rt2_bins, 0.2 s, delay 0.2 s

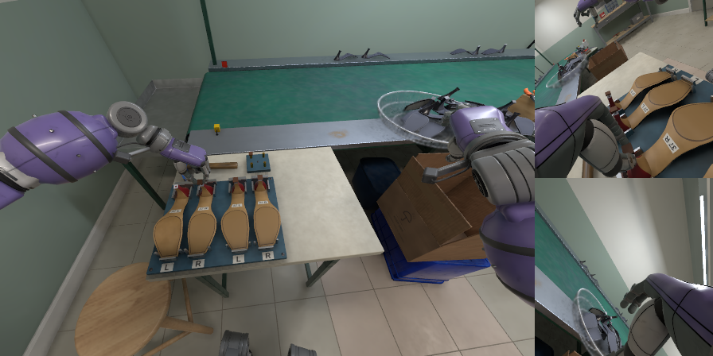R 586 -344 253, 55 -44 -71, 81 7 58, 68, tips 15 5 124, 23 88 125, 6 88 125, -10 41 66. L 485 270 97, -3 -1 -100, -26 97 -1, 5, tips 16 -32 125, 16 -60 126, 7 -44 69, -10 -41 61. Base. Head 10 50. Camera 188 13 510, 63 11 -77, 17 -98 0

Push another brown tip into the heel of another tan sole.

0 128 128 128 128 128 128 74 128 128 128 128 128 128 128 128 128 128 128 128 129 128 125 128 128 128 255 128 128 128 128 128 128 128 128 128 128 128 128 128 128 128 128 128
